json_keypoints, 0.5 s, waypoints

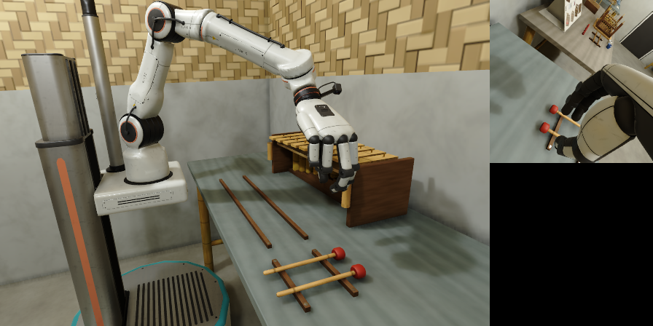R 492 -497 194, 1 1 -100, 2 -100 -1, 38, tips 22 33 177, 34 92 178, 9 93 178, -14 57 94, -30 55 84. Base. Camera 111 -1031 434, 28 91 -29, 95 -31 -4
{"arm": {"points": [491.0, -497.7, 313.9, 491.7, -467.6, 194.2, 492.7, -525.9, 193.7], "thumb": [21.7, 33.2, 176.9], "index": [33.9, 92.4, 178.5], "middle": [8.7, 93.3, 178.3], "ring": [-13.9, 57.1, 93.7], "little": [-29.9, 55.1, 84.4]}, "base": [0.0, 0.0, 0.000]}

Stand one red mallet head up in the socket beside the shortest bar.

{"arm": {"points": [427.4, -533.7, 227.3, 427.0, -512.8, 107.3, 427.4, -554.7, 107.4], "thumb": [22.2, 46.1, 174.8], "index": [33.4, 86.5, 177.3], "middle": [8.7, 87.4, 177.0], "ring": [-13.9, 57.1, 92.3], "little": [-29.7, 55.6, 82.9]}, "base": [0.1, -0.2, 0.000]}
